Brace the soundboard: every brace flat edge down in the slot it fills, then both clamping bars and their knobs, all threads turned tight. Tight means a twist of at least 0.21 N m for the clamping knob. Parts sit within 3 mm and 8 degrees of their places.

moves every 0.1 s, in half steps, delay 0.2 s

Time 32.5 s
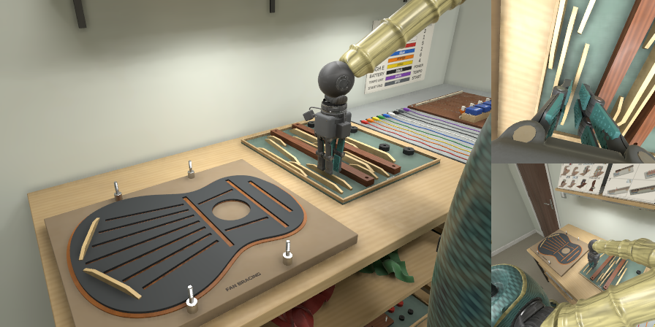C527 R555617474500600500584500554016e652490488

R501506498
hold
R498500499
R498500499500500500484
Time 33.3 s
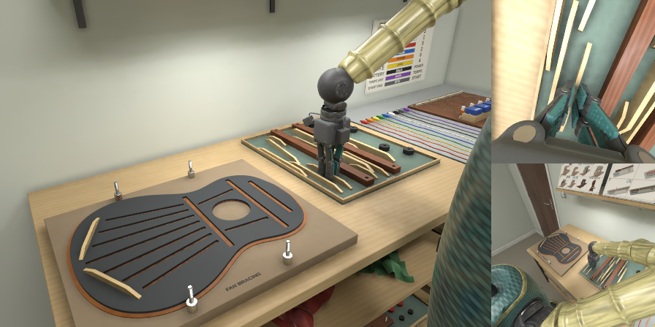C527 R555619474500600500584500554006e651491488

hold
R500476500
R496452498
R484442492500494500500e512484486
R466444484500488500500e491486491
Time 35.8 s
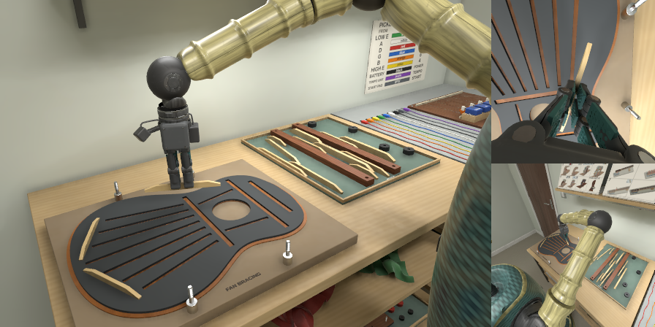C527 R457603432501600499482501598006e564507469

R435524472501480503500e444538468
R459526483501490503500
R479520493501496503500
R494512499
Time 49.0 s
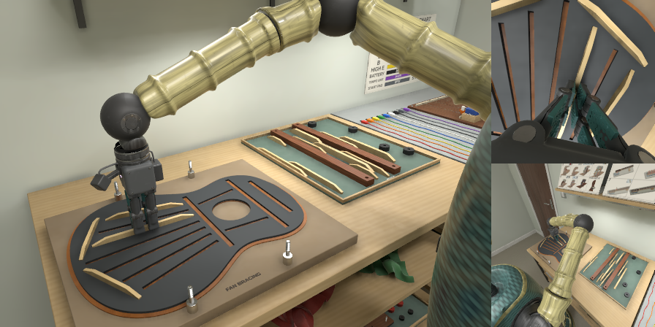C527 R446614408500600500452500588006e548515457

R500500500500500500510
hold
hold
hold
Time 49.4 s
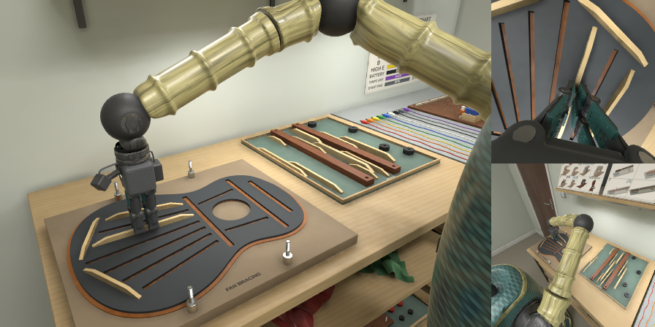C527 R446614408500600500452500588009e548515457

hold
hold
R500482500
R504466502500502500500
R523460512500510500500e526474514
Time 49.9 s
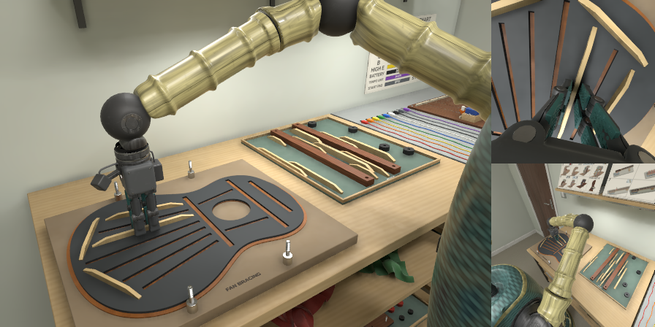C527 R446612408500600500452500588016e549515457

R547464527500518500500e543468530
R567476540500526500500e559460538
R579486547500532500500e569458541
R584492551500534500500e573460541
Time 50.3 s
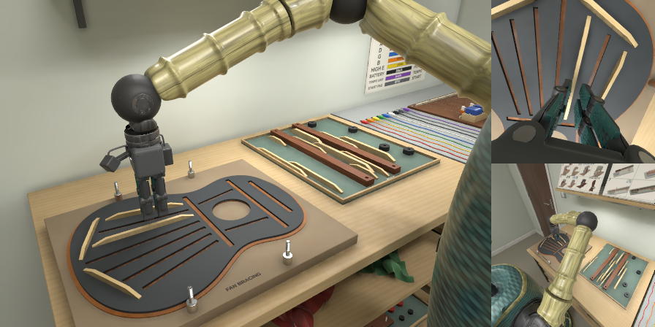C527 R455605414499600500464500593016e558507462

R584496551499536497500e575462538
R585498552499536497500e572466534
R585498550501536498500e576468531
R586500551501536498500e577468530
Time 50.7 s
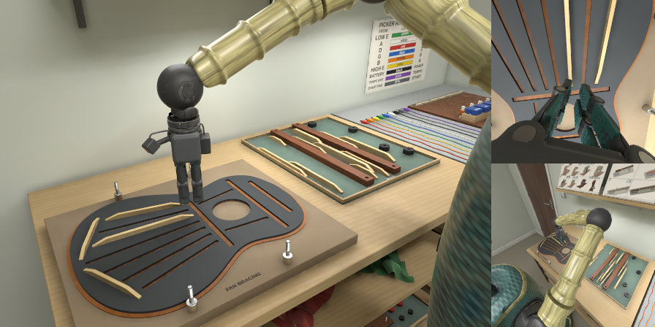C527 R474604425499600500490500600016e574498471

R585500552498536499500e578472528
R584498551498536499500e580472524
R585500550501536498500e580474520
R586500551501536498500e579476517
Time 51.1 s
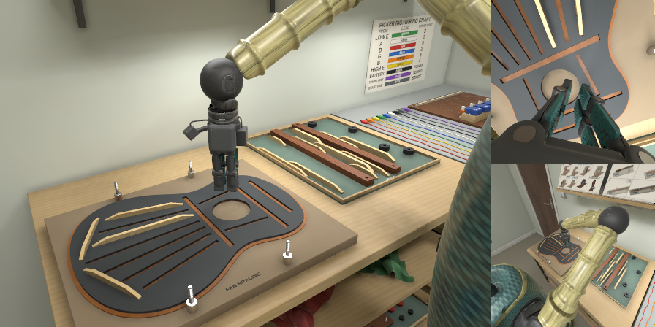C527 R492604436499600500518501598016e592492477

R584498551501536498500e582478516
R584498551501536498500e583480515
R584500551499536497500e584482513
R584500551498536499500e585484511
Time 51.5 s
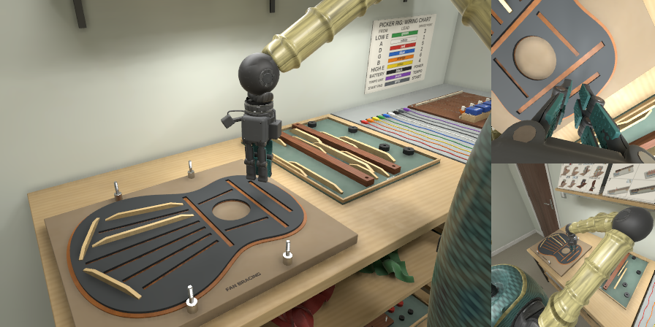C527 R511604448499600500544500590016e611487481

R584498551501536498500e587488508
R585500550501536498500e588490506
R585502550501536498500e587494503
R582506550501534498500e582496503
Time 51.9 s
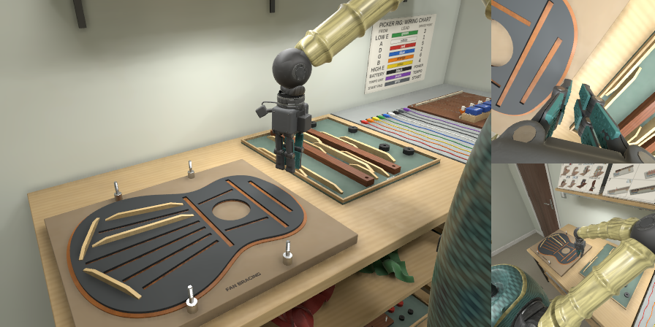C527 R530604459499600500567501574016e631484483

R577510548501532498500e576500502
R562516537501524498500e557504503
R543520525501514498500
R522516514501506498500
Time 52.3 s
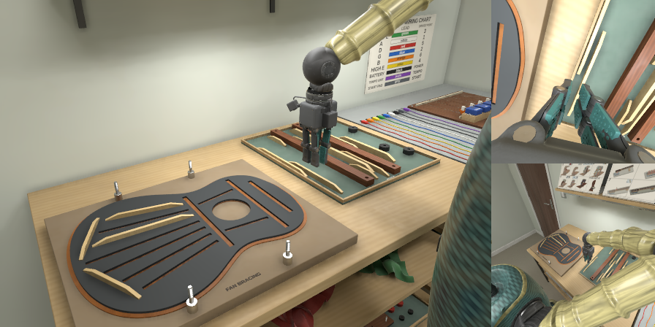C527 R547607469499600500582501557016e648485484

R508510506
R501506503
R500502500
hold
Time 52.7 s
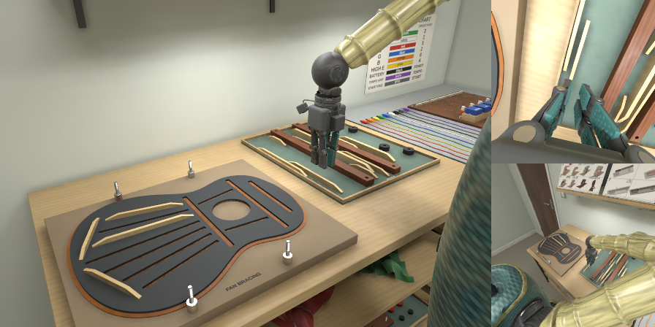C527 R550609471500600500584500555016e650486485

hold
R491520495
R484540492
R486540492e465512511
R496528495e484512509
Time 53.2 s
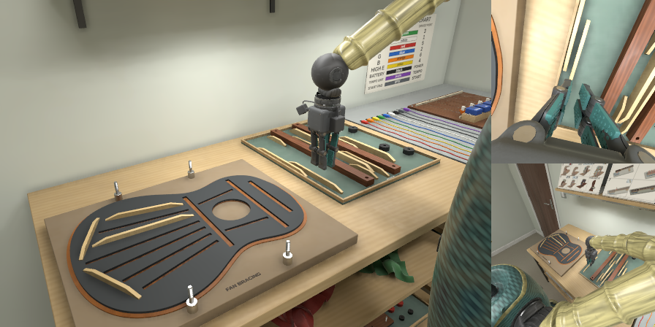C527 R549613470500600500584500554016e645486485

R501518498e493508505
R500514500
hold
hold
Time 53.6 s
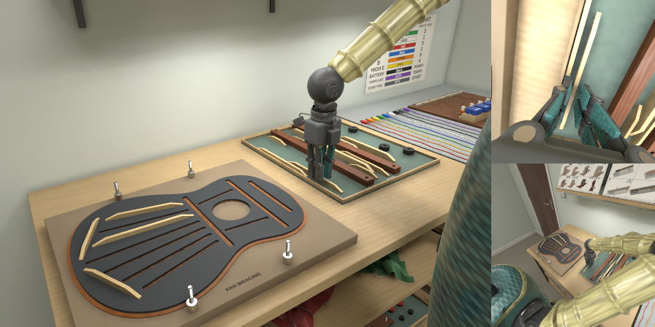C527 R548618470500600500584500554016e642488486

R501498498500500500484
hold
hold
hold
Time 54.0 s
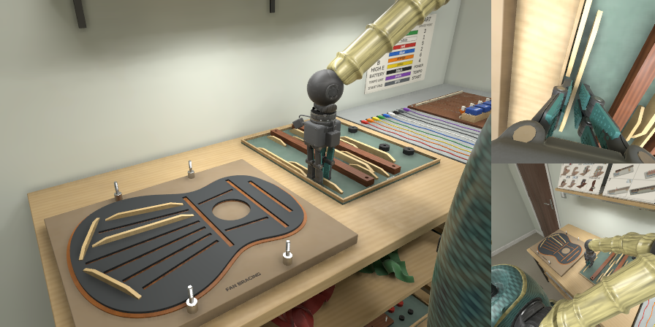C527 R548619470500600500584500555006e642488487

hold
hold
R500476500
R496452498
R487442486500492500500e516484488
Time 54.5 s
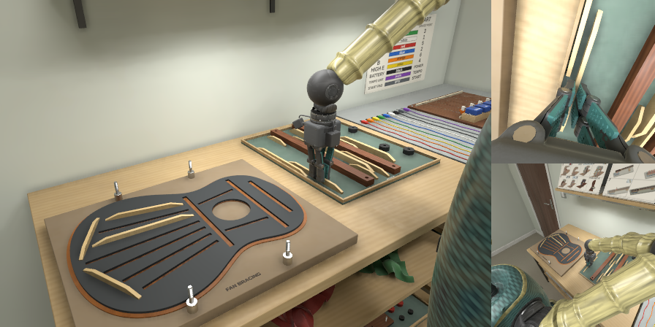C527 R548617470500600500584500555006e643487486

R470444475500484500500e498488490
R454458462500474500500e471488491
R442472451500466500500e446492494
R434484445500464500500e434498496
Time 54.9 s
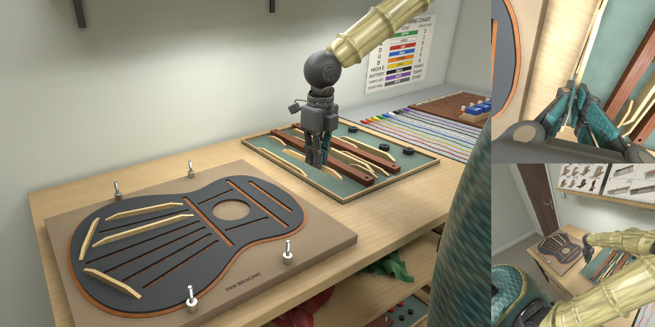C527 R542606465500600500577500564006e642484483

R432490445500464500500e429504496
R434496445500464500500e428506495
R434498445499464502500e428508495
R433500444497464501500e427510493
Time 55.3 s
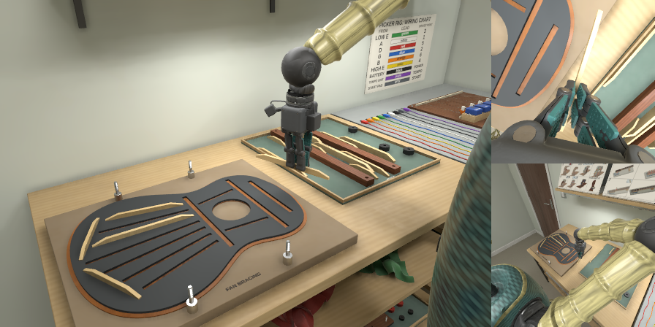C527 R529603454501600501559499581006e630483482

R433500444497464501500e428512491
R434500445499462502500e429514489
R434500445499462502500e429516489
R434500445499464502500e428518487
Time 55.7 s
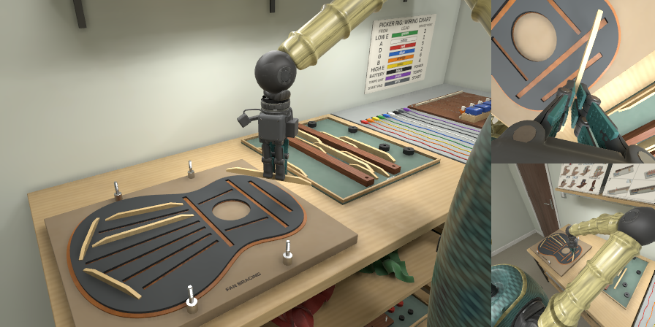C527 R513603440501600500531500595006e609486480

R433500446500464500500e429520485
R433500446500464500500e430522483
R434500445499464502500e431522481
R433500442499464502500e432522479
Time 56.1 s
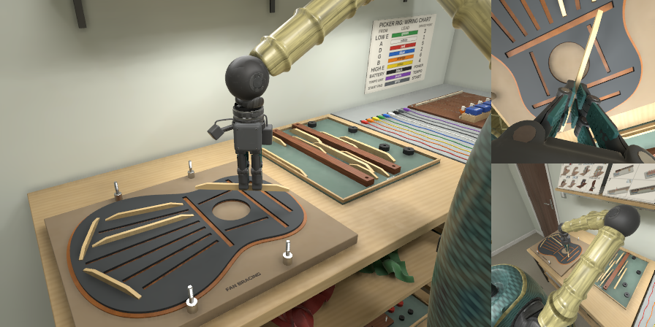C527 R498603428501600500503500600006e593490476

R433500444501462503500e431524477
R434502445501462503500e434526476
R434502445499464502500e435526472
R434502445500464500500e435528470
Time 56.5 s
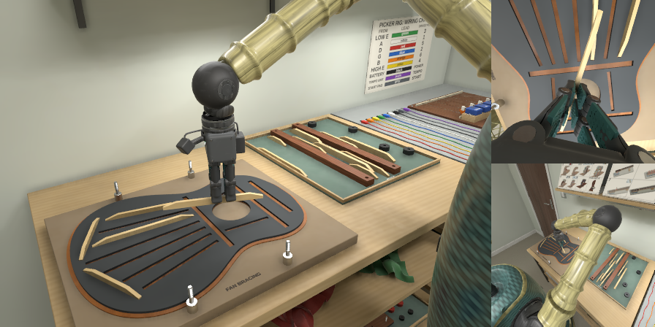C527 R483603416500600500475500597006e578495471

R434504445500464500500e435532470
R434508445499464502500e436534468
R438514447499466502500e438536467
R450522458499476502500e448532470
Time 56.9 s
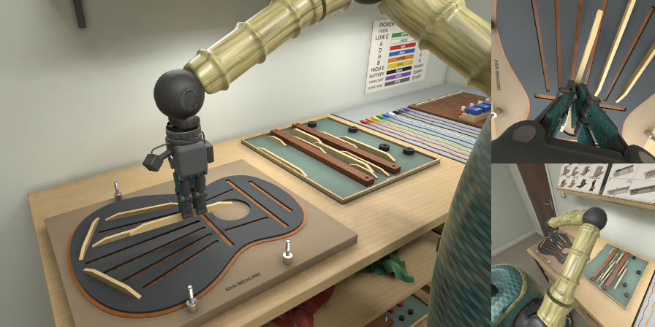C527 R468604404501600500449500586006e563503464

R464528470499486502500e460526477
R482522483e477516488
R494512494502498501500e490510497
R498504499e497504501
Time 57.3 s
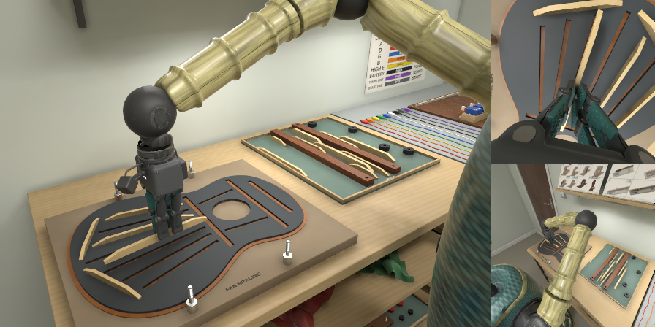C527 R460609397501600500438501579006e555508459

hold
R500500500
hold
R500502500
R500508500
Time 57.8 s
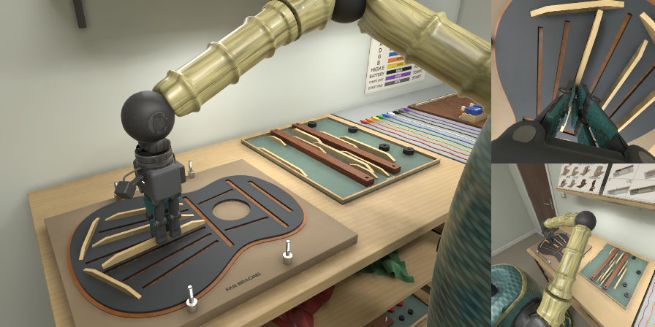C527 R460610396500600500438500578006e553509458

R500514500
R501514498
R500510500
R500508500
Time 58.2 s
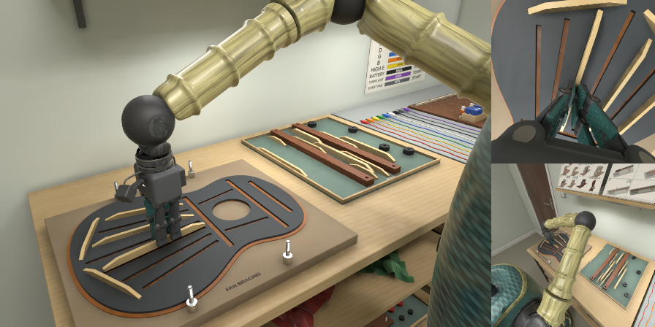C527 R460612396500600500438500578006e552510458

R502508501
hold
hold
R500500500
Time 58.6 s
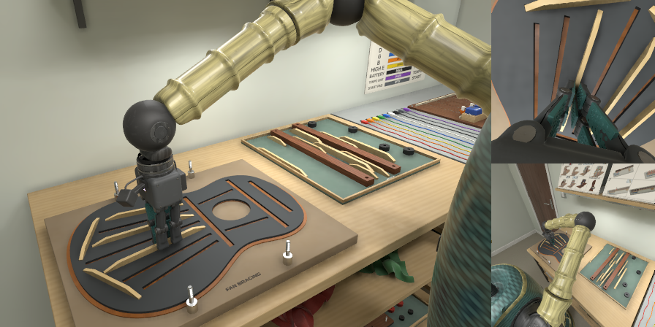C527 R460614396500600500438500579006e552510458

hold
R500500500500500500510
hold
hold
hold
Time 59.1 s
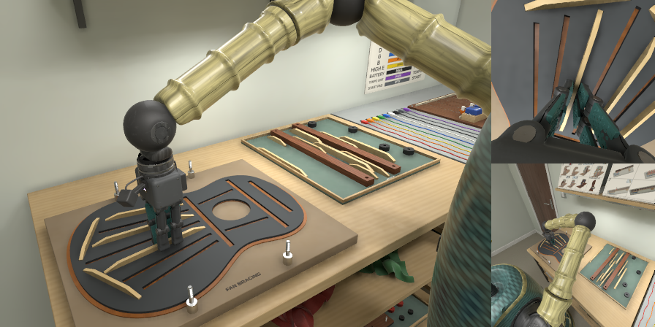C527 R460614397500600500438500578016e552510458

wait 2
R500482500
R503466504
R514460521500506500500
R528466545500514500500e544480532
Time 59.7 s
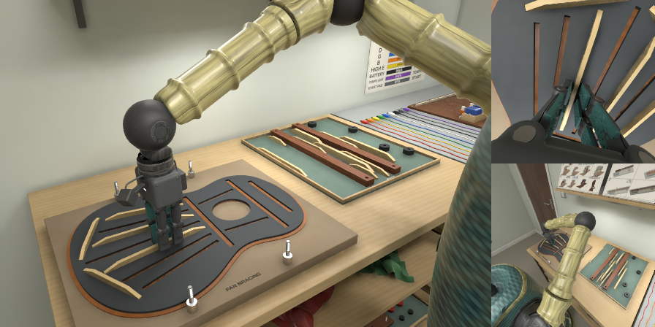C527 R460611397500600500438500578016e553508458

R543476568499522502500e559482547
R552486582498528499500e569478550
R555492588498530499500e570478547
R555496588500530500500e570484547
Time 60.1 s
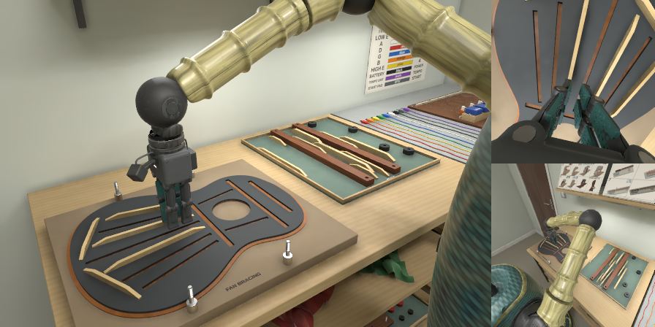C527 R467605408499600500449500586016e566503467

R556498591501530498500e571486545
R556498591501528498500e571488540
R555500588501528498500e571490538
R555500588500530500500e572492536
